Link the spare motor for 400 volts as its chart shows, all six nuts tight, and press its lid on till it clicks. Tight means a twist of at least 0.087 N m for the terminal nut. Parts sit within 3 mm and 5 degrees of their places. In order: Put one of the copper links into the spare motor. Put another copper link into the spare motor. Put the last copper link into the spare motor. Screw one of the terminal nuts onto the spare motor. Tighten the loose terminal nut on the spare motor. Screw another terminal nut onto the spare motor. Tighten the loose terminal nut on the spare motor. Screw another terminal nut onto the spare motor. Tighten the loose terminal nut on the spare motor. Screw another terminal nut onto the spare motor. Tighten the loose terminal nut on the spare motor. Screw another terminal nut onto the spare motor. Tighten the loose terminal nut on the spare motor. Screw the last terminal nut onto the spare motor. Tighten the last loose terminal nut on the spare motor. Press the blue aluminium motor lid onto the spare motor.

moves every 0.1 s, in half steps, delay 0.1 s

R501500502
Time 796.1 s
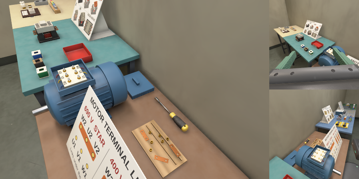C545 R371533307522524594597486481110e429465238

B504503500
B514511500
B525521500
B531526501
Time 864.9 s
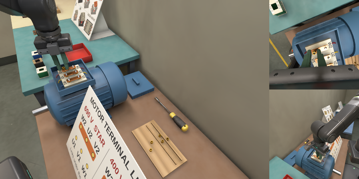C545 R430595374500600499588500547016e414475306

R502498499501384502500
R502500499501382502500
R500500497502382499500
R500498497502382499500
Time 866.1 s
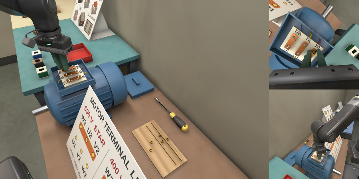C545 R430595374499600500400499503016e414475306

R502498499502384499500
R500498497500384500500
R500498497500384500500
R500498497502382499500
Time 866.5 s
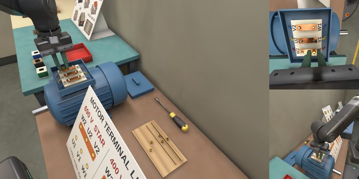C545 R430595374499600500433499426016e414475306

R500500497502382499500
R500500497500384500500
R502498499500384500500
R502498499502382499500
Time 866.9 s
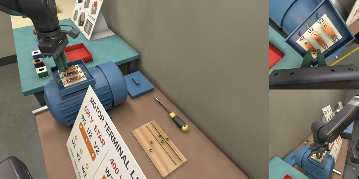C545 R430595374500600500514500401016e414475306

R500498497502390499484
R499498496500432500500
R500498497500476500500
hold
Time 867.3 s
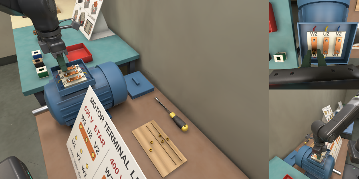C545 R430595374500600500562500421016e414475306

R500500497500500500500
R500500497
R500500497500508500500
R500500497500548500500
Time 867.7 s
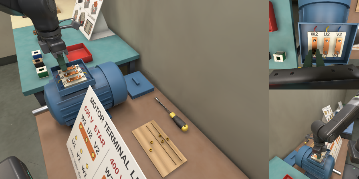C545 R430595374500600500560500420009e414475306

R500500497500592500500
R500500497500614500500
R500500497500618500500
R500500497500618500500
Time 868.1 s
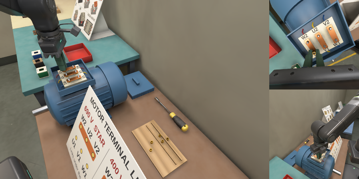C545 R430595374500600500488500401009e414475306

R500500497500616500500
R500500497500616500500
R500500497501618502500
R500500497501618502500
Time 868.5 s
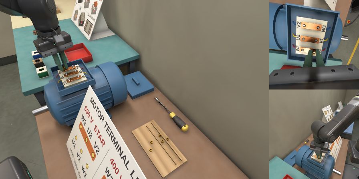C545 R430595374500600500416500446009e414475306

R500500497500618500500
R500500497500618500500
R500500497500618500500
R500500497501616502500
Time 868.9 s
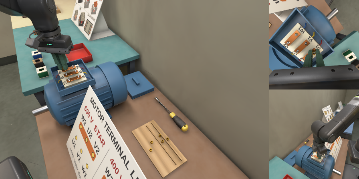C545 R430595374501600500405501530009e414475306

R500500497501616502500
R500500497501618502500
R500500497500618500500
R500500497498618501500
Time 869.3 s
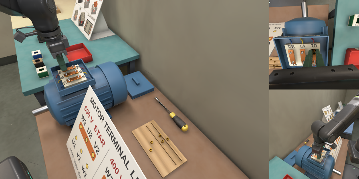C545 R430595374500600500462500592009e414475306

R500500497501618502500
R500500497501618502500
R500500497500616500500
R500500497500616500500
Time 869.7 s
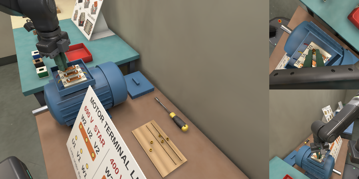C545 R430595374500600500537500593009e414475306

R500500497500618500500
R500500497500618500500
R500500497500608500510
R503500498501568502507
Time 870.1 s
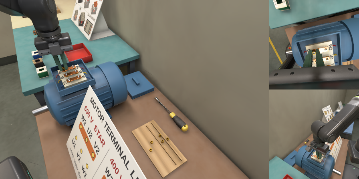C545 R430595374500600500597500524009e414475306

hold
R500498497500504500500
R499498498500492500500
R499498498500452500500
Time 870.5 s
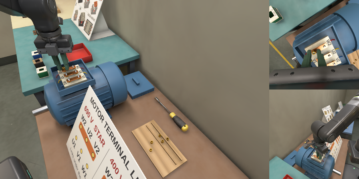C545 R430595374500600500599500515016e414475306

R500498497500408500500
R500498497502388499500
R500498497502384499500
R500498497500382500500
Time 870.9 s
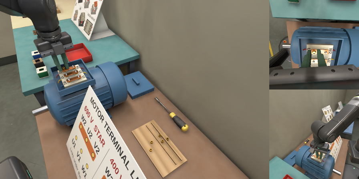C545 R430595374500600500562500579016e414475306

R502498499500382500500
R502500499500384500500
R500500497500384500500
R500498497500382500500
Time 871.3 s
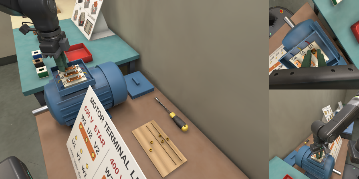C545 R430595374500600500479500598016e414475306

R500498497500382500500
R500498497500384500500
R500500497500384500500
R500500497502382499500
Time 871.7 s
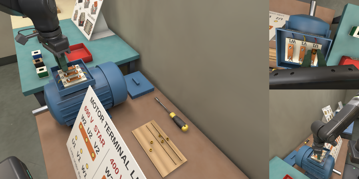C545 R430595374500600500412500547016e414475306

R500498497502382499500
R500498497500384500500
R500498500500384500500
R502498499500382500500
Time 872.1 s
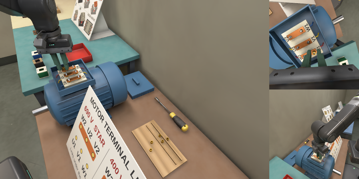C545 R430595374500600500407500463016e414475306

R500498497500382500500
R500500497500384500500
R500500497502384499500
R500498497502382499500
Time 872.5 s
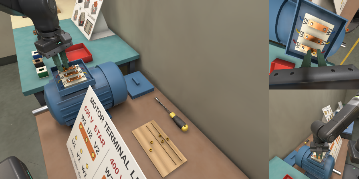C545 R430595374500600500469500405016e414475306

R500498497500382500500
R500498497500384500500
R500500497500392500484
R500498497502432499500
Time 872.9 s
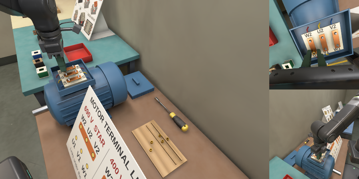C545 R430595374500600500551500414016e414475306

R502498499502474499500
R500498497500496500500
hold
hold
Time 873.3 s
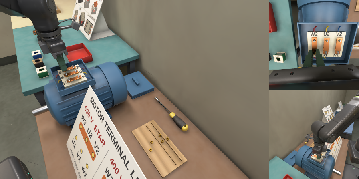C545 R430595374500600500560500420009e414475306

R500498497500546500500
R500498497500592500500
R500498497500610500500
R500498497500612500500
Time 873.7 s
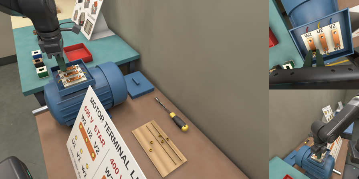C545 R430595374500600500511500401009e414475306

R500498497500612500500
R500498497500610500500
R500498497500610500500
R500498497500612500500
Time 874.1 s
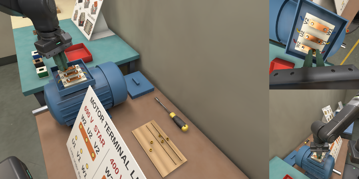C545 R430595374500600500434500425009e414475306

R500498497500612500500
R500498497501612502500
R500498497501612502500
R500498497500610500500
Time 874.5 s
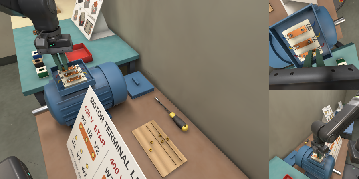C545 R430595374500600500400500499009e414475306

R500498497500610500500
R500498497500612500500
R500498497501612502500
R500498497501610502500
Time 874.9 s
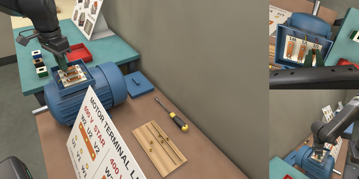C545 R430595374500600500431500573009e414475306

R500498497500610500500
R500498497500612500500
R500498497501612502500
R500498497501612502500
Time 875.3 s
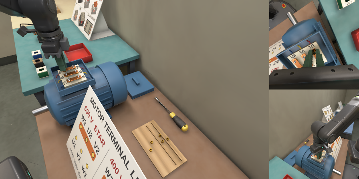C545 R430595374500600500507500600009e414475306

R500498497500612500500
R500498497500608500500
R500498497500594500500
R500498497500580500500
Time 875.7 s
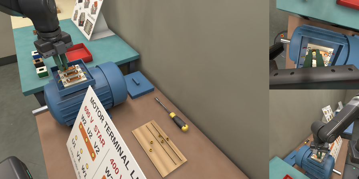C545 R430595374500600500575500566009e414475306

R500498497500566500500
R500498497500556500500
R500498497500548500500
R500498497500538500500
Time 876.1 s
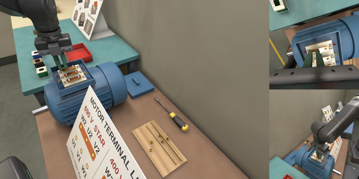C545 R430595374500600500596500529010e414475306

R500498497500522500500
hold
hold
R500498497500500500510
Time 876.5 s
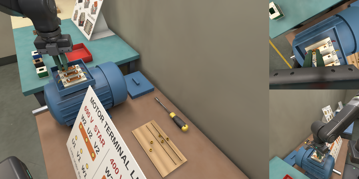C545 R430595374500600500598500519010e414475306

R500498497500500500506
hold
hold
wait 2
R502496499
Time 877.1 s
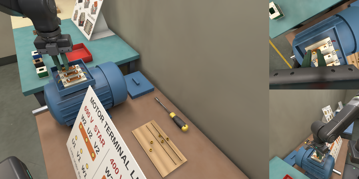C545 R430595374500600499598500519016e414475306

R505482496
R514464492
R538446483503484500500
R564438475500466500503
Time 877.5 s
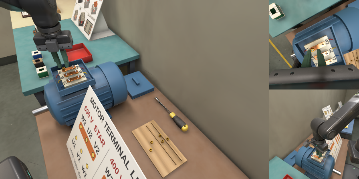C545 R434588373500600500597500524016e415473301

R590448465500450500500
R605468459500438500500
R613492452500428500500
R611510451499420498500
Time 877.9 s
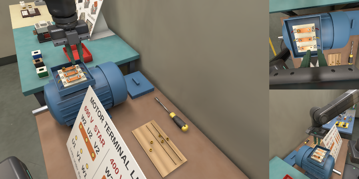C545 R452581366499600500582500557019e421471296

R603526453500414497500
R594536454500412497500
R588542456499412498500
R581546457499412498500
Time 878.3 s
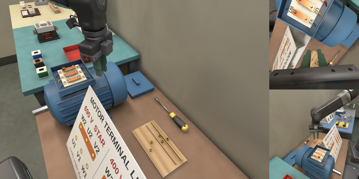C545 R476588355500600500524500597019e432473297

R574550458499412498500
R569552459499412498500
R568554460502412499500
R565558459502412499500
